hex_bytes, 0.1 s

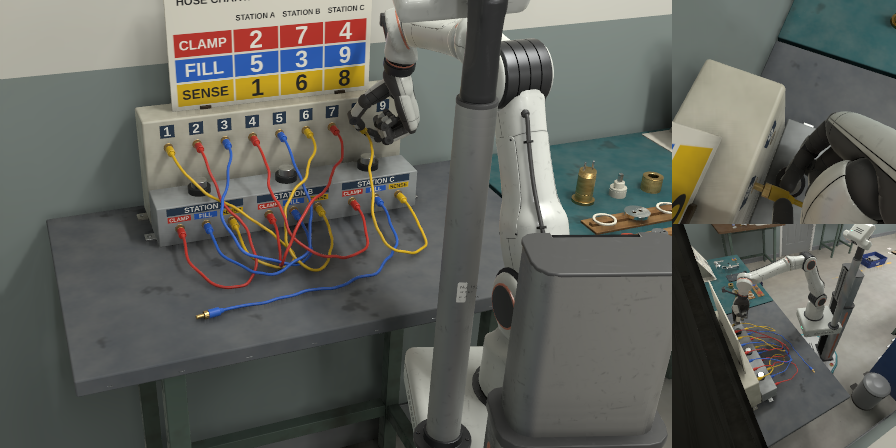R 69 758 1759, -68 72 12, 73 64 25, 0, tips 24 51 154, 26 80 155, 9 64 89, -15 61 79, -31 60 72. Base. Camera 926, 1 49 87, 100 -2 0

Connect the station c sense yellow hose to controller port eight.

8317F98088187FE7E4FFF80282D7EE7FF7D87F0800800800800800800800800800800800800
